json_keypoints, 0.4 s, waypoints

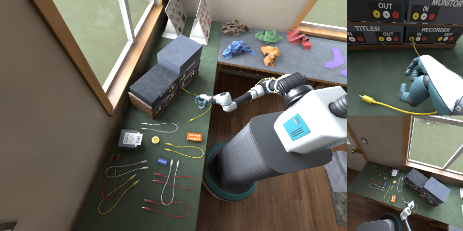R 327 -412 56, 49 14 -86, 27 -96 0, 11, tips 17 28 106, 18 66 108, 6 44 74, -10 40 66, -22 39 59. Base. Camera 658 162 1054, -12 -46 -88, -98 20 3
{"arm": {"points": [268.1, -428.5, 159.3, 322.5, -396.9, 55.9, 331.0, -427.1, 55.9], "thumb": [17.0, 28.5, 106.4], "index": [17.7, 65.8, 107.7], "middle": [5.8, 43.9, 73.8], "ring": [-9.9, 40.4, 66.1], "little": [-21.6, 39.4, 59.2]}, "base": [0.0, 0.0, 0.000]}

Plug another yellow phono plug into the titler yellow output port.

{"arm": {"points": [270.4, -428.4, 158.9, 324.5, -396.8, 55.4, 333.0, -427.2, 55.4], "thumb": [17.0, 27.9, 107.0], "index": [17.4, 66.4, 107.6], "middle": [5.7, 44.0, 74.0], "ring": [-9.9, 40.5, 66.4], "little": [-21.4, 39.5, 59.2]}, "base": [-4.7, -1.0, 0.019]}
